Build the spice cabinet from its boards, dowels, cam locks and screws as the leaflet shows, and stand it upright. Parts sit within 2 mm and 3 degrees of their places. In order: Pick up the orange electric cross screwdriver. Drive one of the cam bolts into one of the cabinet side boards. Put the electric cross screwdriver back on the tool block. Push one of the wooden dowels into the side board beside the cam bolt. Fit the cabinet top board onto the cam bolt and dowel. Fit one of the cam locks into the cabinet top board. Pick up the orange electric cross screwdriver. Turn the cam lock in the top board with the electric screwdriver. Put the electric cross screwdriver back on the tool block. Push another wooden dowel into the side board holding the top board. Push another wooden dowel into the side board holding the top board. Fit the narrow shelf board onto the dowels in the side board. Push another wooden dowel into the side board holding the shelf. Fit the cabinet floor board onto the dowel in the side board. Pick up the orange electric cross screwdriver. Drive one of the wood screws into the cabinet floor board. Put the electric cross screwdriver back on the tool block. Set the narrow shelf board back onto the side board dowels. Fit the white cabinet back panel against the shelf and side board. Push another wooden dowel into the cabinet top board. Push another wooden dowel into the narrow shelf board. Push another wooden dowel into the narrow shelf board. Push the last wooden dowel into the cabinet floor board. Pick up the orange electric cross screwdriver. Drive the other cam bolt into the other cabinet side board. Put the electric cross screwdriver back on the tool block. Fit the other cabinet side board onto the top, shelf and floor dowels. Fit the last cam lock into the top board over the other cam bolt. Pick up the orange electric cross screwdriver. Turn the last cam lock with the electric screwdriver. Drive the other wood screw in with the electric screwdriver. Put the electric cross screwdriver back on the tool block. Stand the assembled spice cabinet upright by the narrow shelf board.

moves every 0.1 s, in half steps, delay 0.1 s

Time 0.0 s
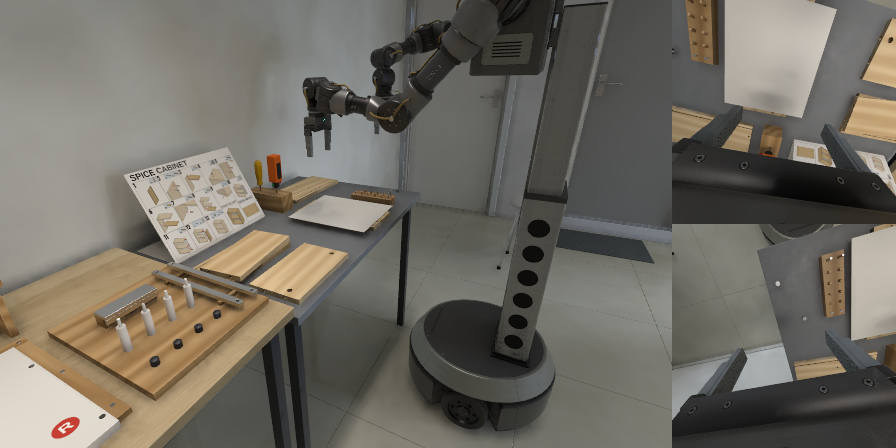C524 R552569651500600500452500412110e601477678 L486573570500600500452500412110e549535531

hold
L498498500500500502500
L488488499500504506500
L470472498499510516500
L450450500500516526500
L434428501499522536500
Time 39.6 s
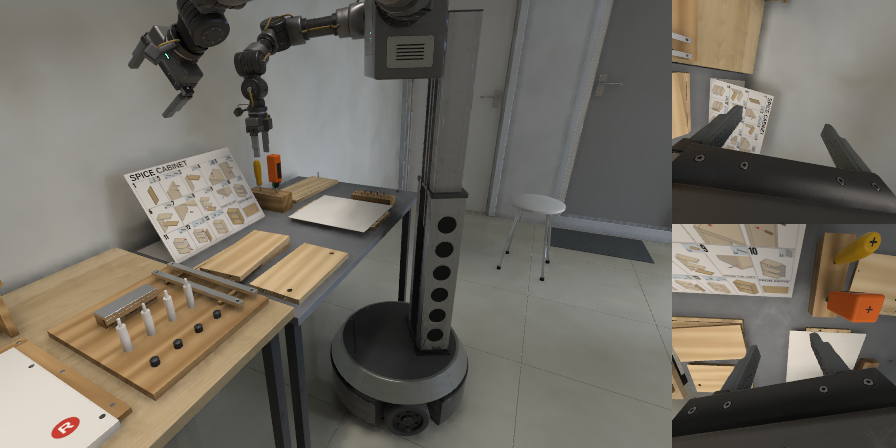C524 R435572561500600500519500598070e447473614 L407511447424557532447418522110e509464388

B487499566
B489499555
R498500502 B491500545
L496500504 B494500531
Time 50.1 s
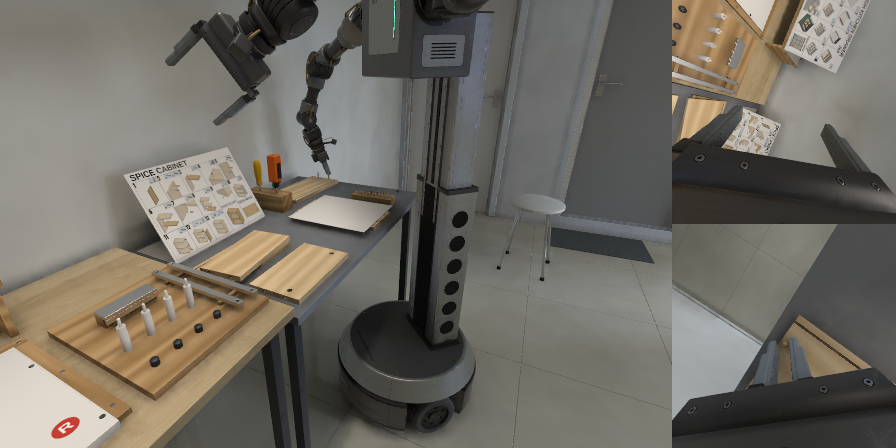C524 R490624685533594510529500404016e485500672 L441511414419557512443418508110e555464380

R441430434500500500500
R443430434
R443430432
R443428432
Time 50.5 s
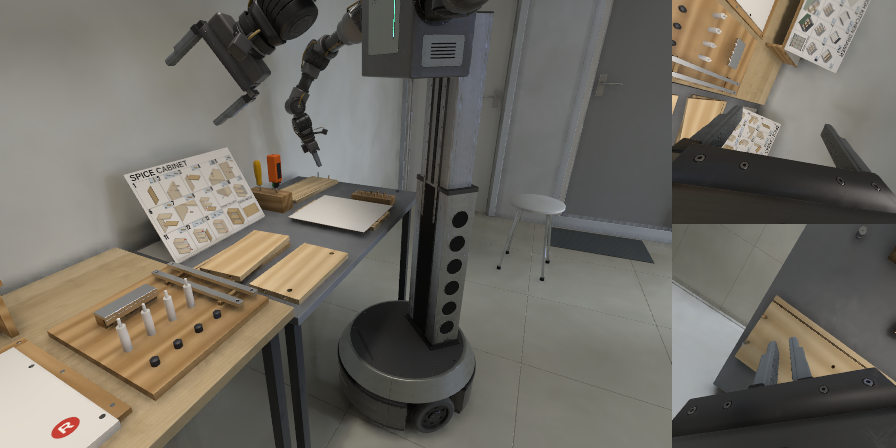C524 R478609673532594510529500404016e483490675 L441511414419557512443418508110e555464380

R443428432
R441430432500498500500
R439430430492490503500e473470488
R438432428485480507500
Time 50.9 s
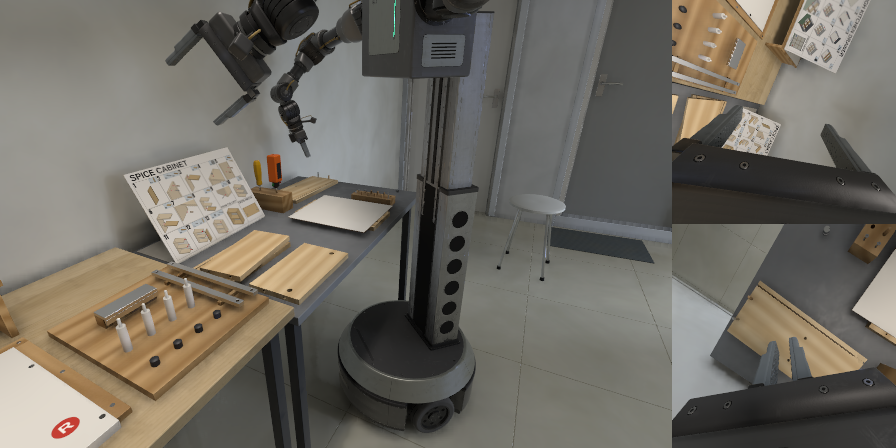C524 R468596660532594510529500404016e479484674 L441511414419557512443418508110e555464380

R436430427477468516500
R438430428472456522500
R439430430470450526500
R436430429470450528500
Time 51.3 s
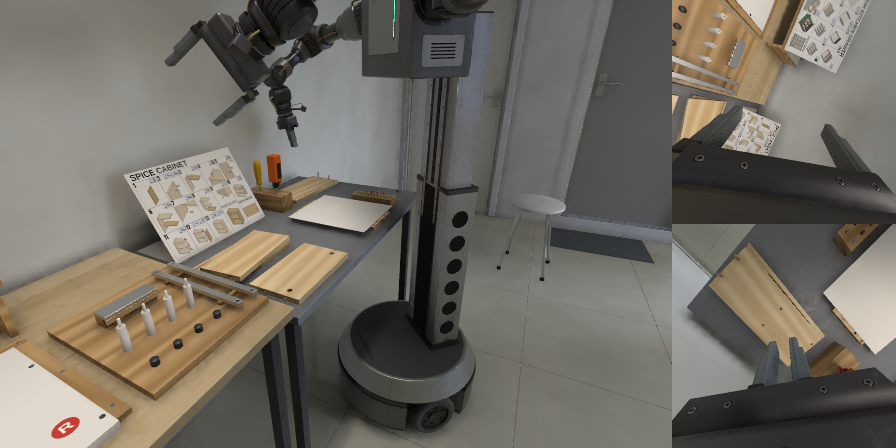C524 R453580644518598500554490416016e478477675 L441511414419557512443418508110e555464380

R432430427472450530500
R434430427476450532500
R434428427480450534500
R436428429483450535500
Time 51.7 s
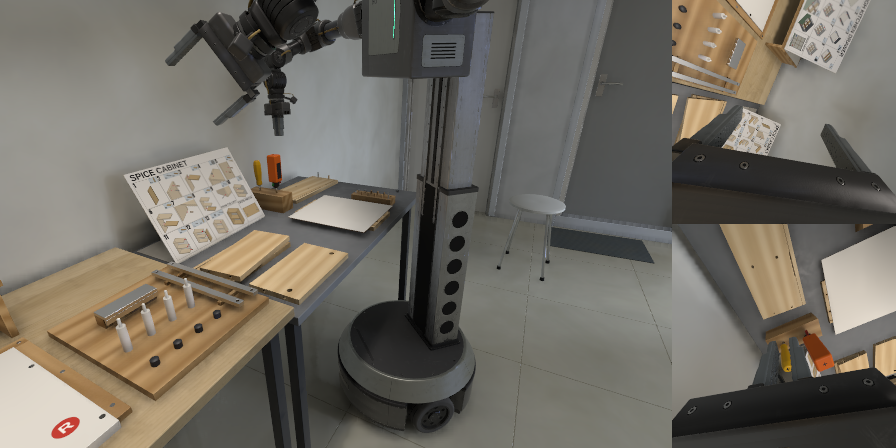C524 R439565629499599485582492443016e480472677 L441511414419557512443418508110e555464380

R434428429485450539500
R436428429487452541500
R436426429489454543500e492482497
R434426429491454545500
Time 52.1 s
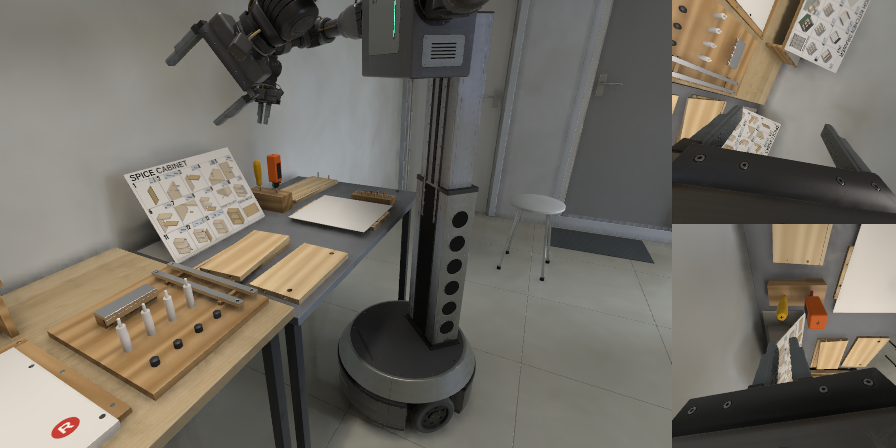C524 R426550614479594471596514476016e480469677 L441511414419557512443418508110e555464380

R434426429495454544500
R436426429498456546500
R434422429500458550500
R437424431502460552500
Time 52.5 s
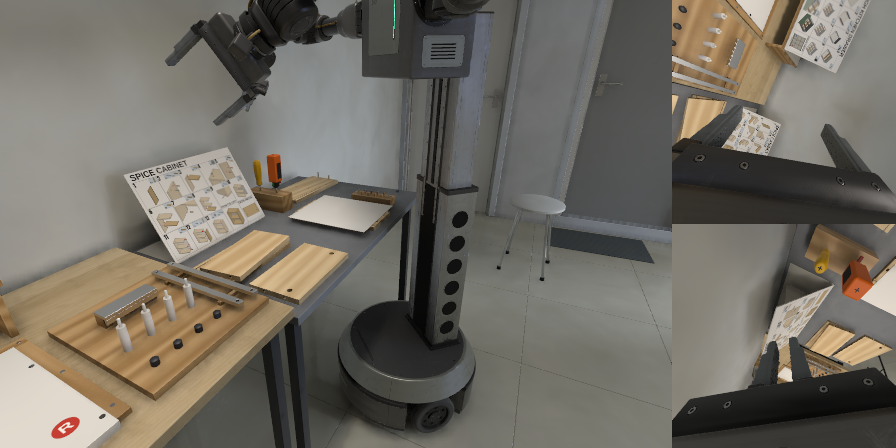C524 R412535599462583459589544506016e477467675 L441511414419557512443418508110e555464380

R437424431504464552500
R437424431506466552500
R437422431508468554500
R441426436510470553500
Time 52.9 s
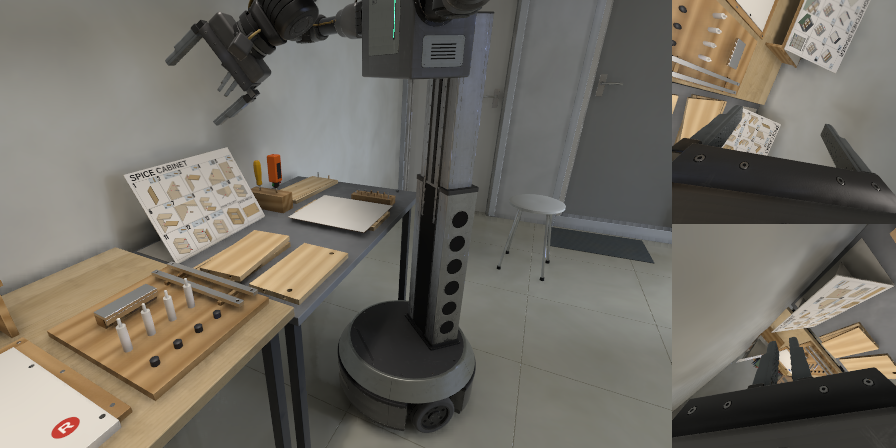C524 R399519585446567450562572529016e472466672 L441511414419557512443418508110e555464380

R465454461507482534500
R487482485503494514500
hold
hold
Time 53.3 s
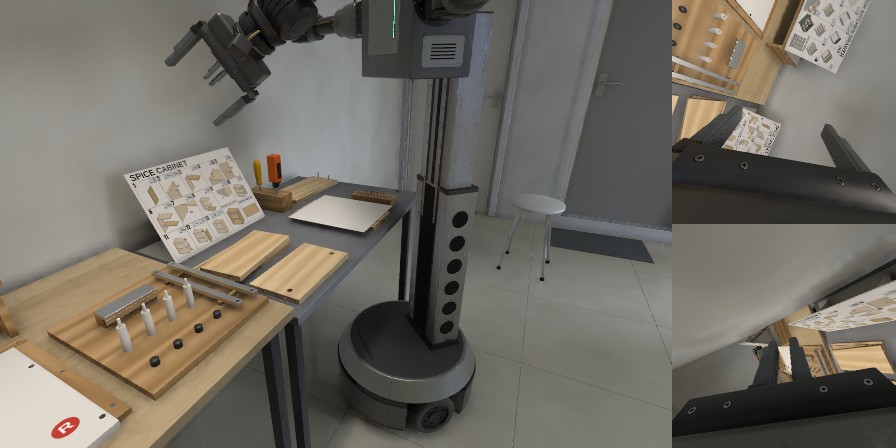C524 R392510577439558446543582539016e468466668 L441511413419557512443418508110e555464380

R502500502498500500500
hold
R500504500 L500504498
R500512500e500504500 L500510500e500510500
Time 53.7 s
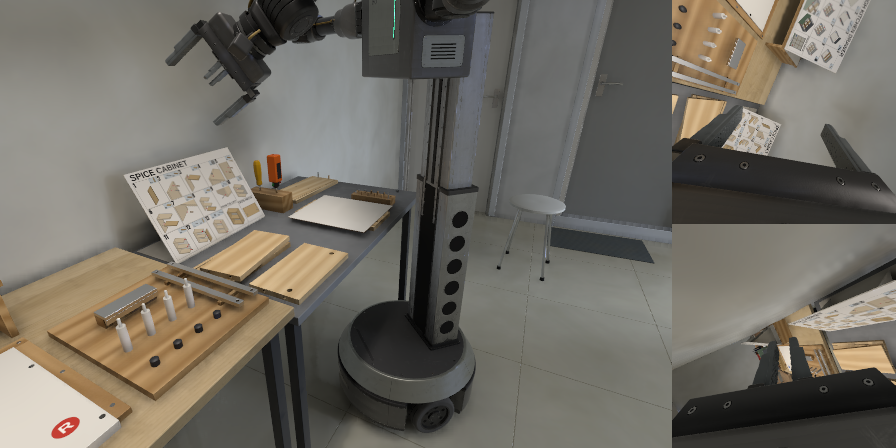C524 R392510578439557446543582538016e469466668 L441511414419557512443418508110e555464380

R500522500e500516500 L500522500e498524502
R500534500e500532500 L500534500e500536500
R500546500e500542500 L500546500e500540500
R500546500e500540500 L500544500e500538500
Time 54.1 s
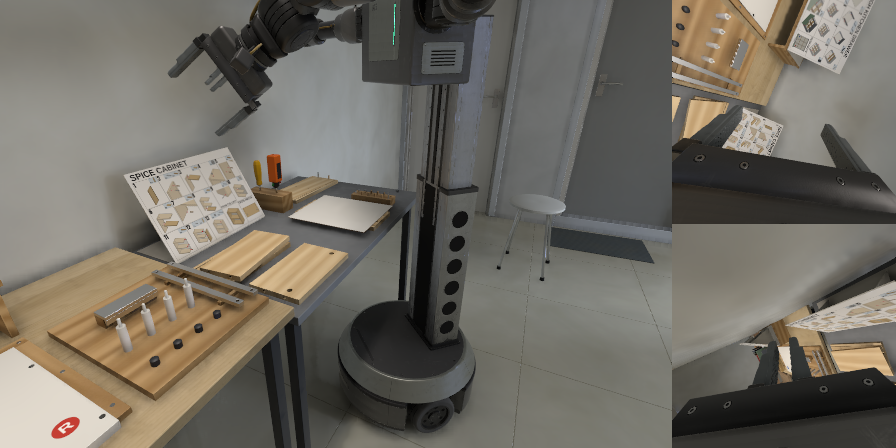C524 R393516578439557446543582538016e469470668 L441516414419557512443418508110e555468380

R500548500e500544500 L500548500e500544500
R500544500e500546500 L500546500e500546500
R500536500e500538500 L500536500e498540500
R500534500e500536500 L500536502e500538498
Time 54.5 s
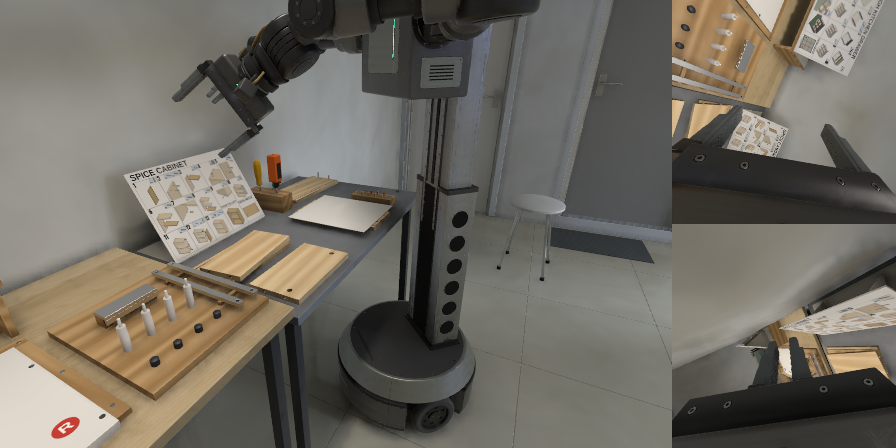C524 R392526578439557446543582538016e469479668 L441526413419557512443418508110e555477380

R502538500e500538500 L502538502e500536500
R502542500e500542500 L502542500e500540500
R500546500e500546500 L500544500e500546500
R500548502e500548500 L500546500e500548500
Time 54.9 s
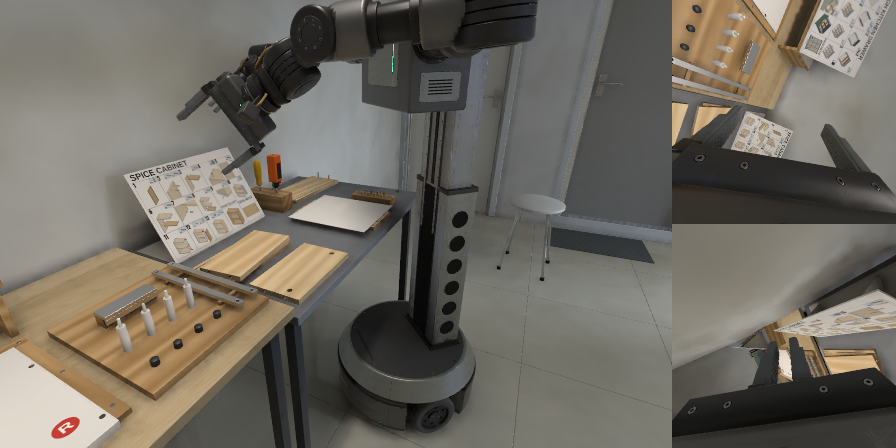C524 R393534578439557446543582538016e469487668 L441534414419557512443418508110e555485380

R500550502e500548500 L500548500e500548500
R500546500e500548500 L500546500e500548500
R500546500e500548500 L500546500e500548500
R500544500e500544500 L500544500e500546498
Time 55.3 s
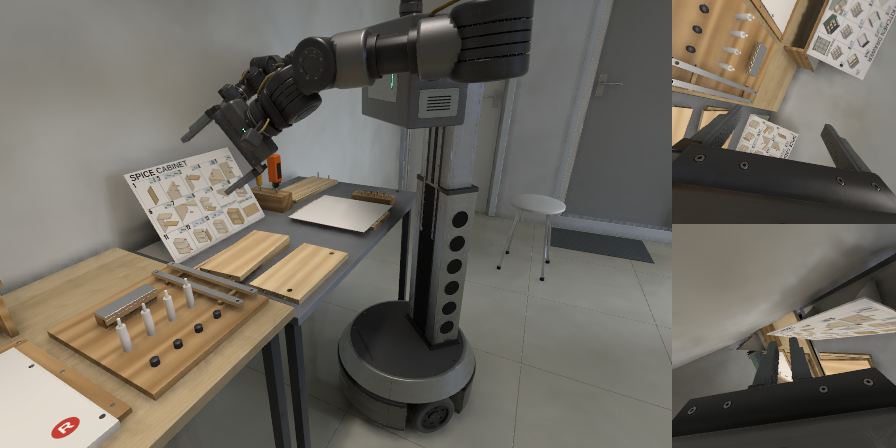C524 R392544578439557446543582538016e469497668 L441544414419557512443418508110e555495380

R500540500e500540500 L500540500e500540500
R500534500e500536500 L500536500e500536498
R500534500e500536500 L500534500e500536500
R502530500e500534500 L502530500e500534500
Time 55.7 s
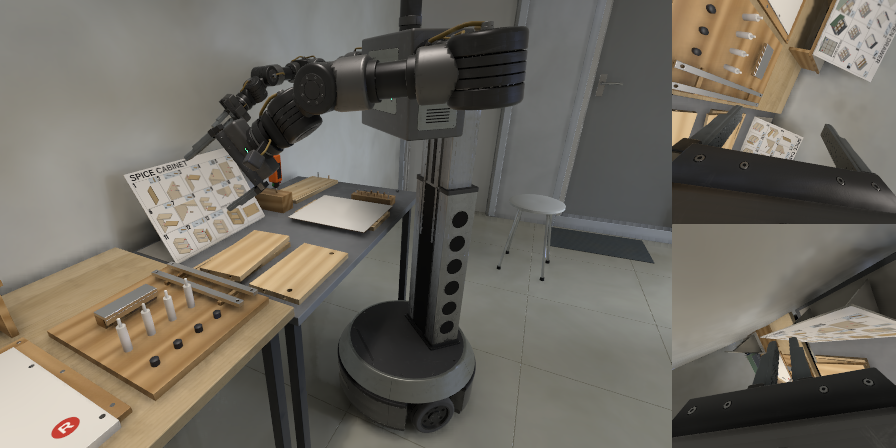C524 R392552578439557446543582538016e469505668 L441553414419557512443418508110e555504380

R500520500e500528500 L502520500e502526500
R500508500
L500500500
hold
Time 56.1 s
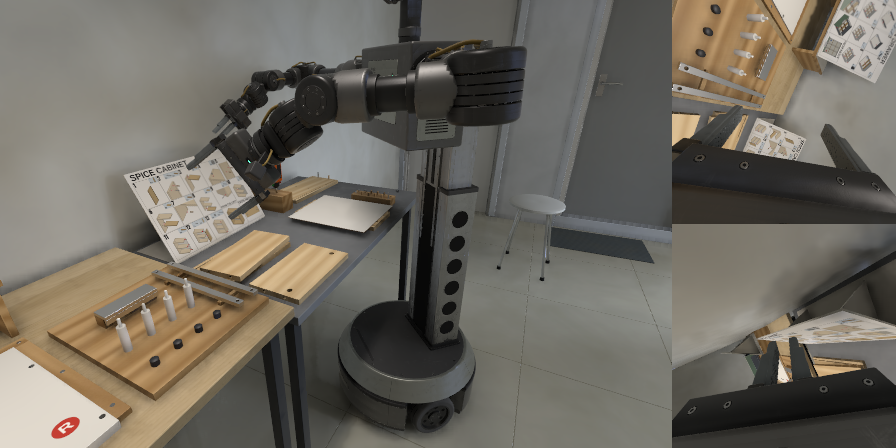C524 R392556578439557446543582538016e469511668 L441556414419557512443418508110e555509380

hold
hold
L504538532511490485490
L511572565522478470500
L512590583525472462500
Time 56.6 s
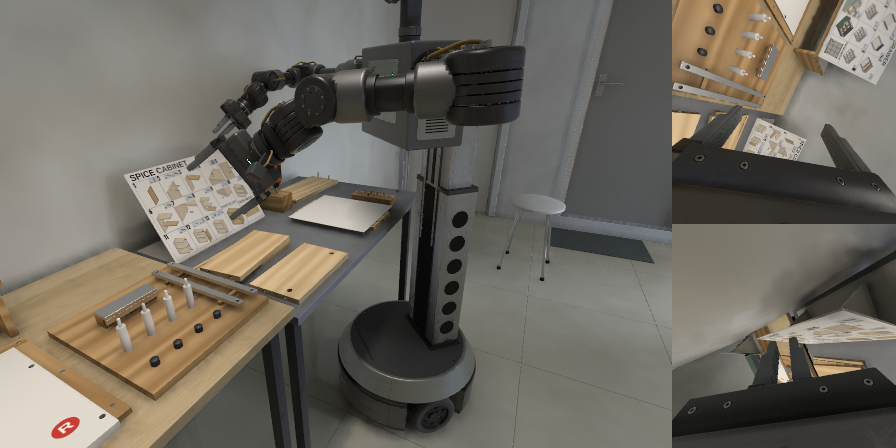C524 R393556578439557446543582538016e469511668 L442559416421560511440420504110e553509381

L512588583525470462500
L514588581523470462500
L516588579521468462500e397506544
L516586579519466464500
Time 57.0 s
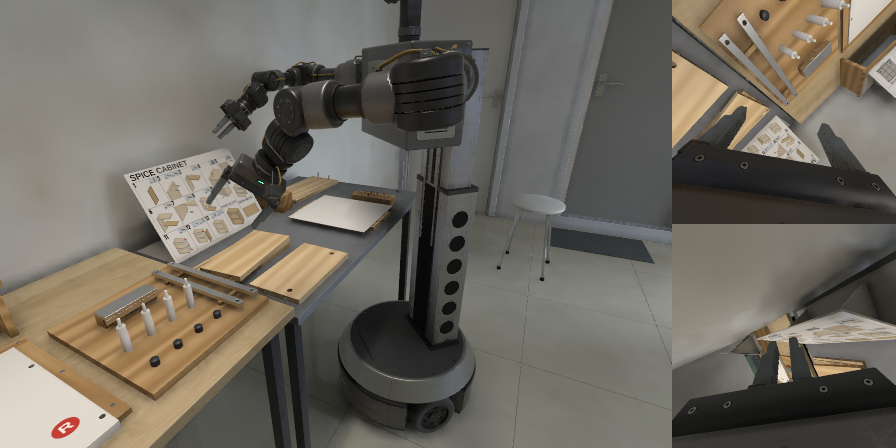C524 R392556578439557446543582538016e469511668 L444577433437577509423440477100e534511386

L514584579517464465500
L516586583515462463500
L516588581513460463500
L516586581511460465500
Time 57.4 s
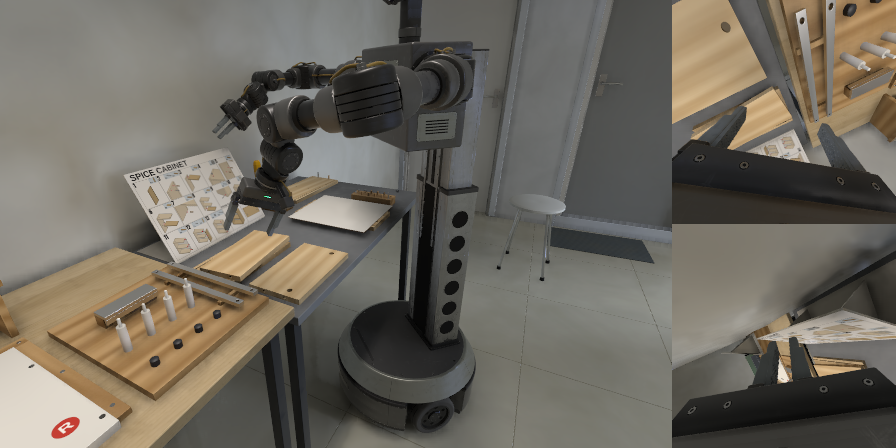C524 R392556578439557446543582538016e469511668 L447593447454588507420462454100e514515398

L516584579507460465500
L518584581505460465500e423544598
L518582581503458466500
L516580579501458466500
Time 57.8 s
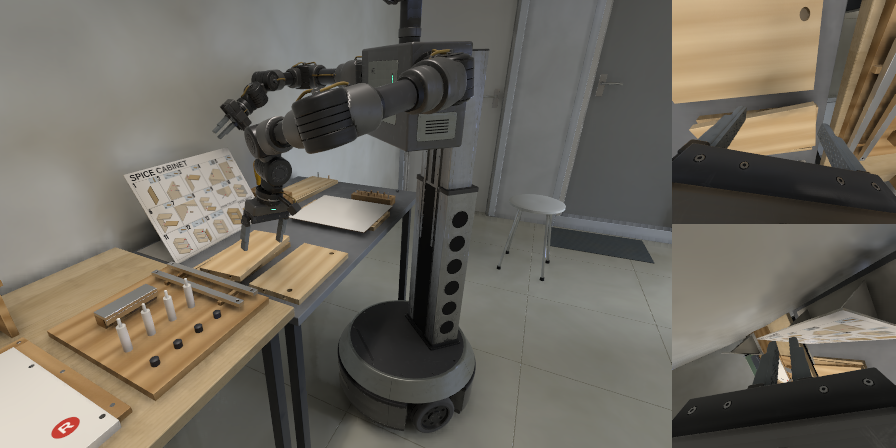C524 R392556578439557446543582538016e469511668 L451613466480598503433488427100e496525416

L516578575500462468500
L510548547499476482500
L505516518
L502500500
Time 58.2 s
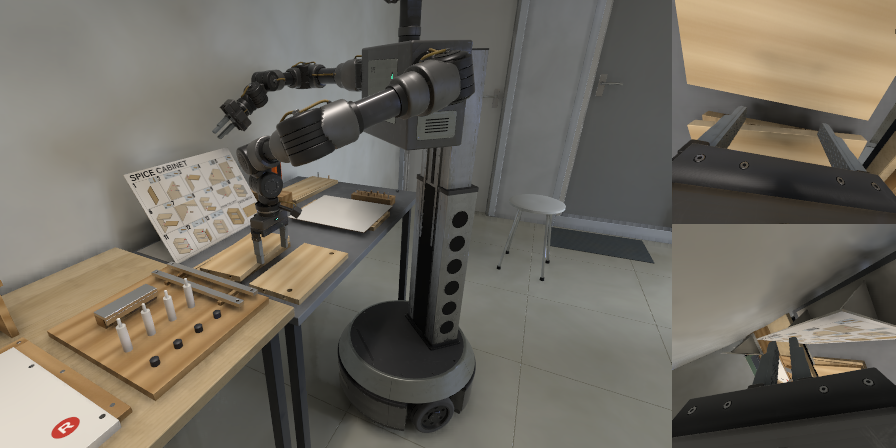C524 R392556578439557446543582538016e469511668 L454628481500600500452500412100e487535436

L502498498500500500500
hold
hold
L498500500
